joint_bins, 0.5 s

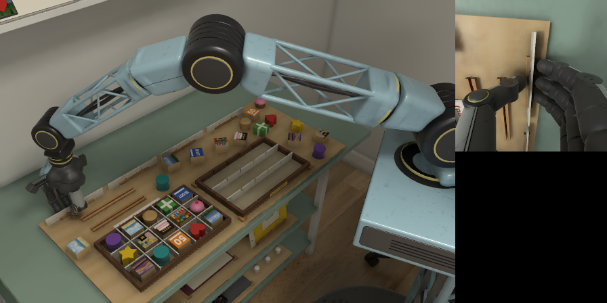R joints -22 69 -12 60 10 47 32, 920 232 38, 10 -4 -99, 93 -35 11, 14, tips 0 -20 176, 30 18 178, 0 17 178, -30 17 178. Torso joints 558. Base. Camera 170 917 987, 30 -72 -63, -92 -40 2

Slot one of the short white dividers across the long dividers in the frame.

128 128 128 128 128 128 128 0 128 134 128 128 121 128 128 122 128 128 121 128 128 128 128 128
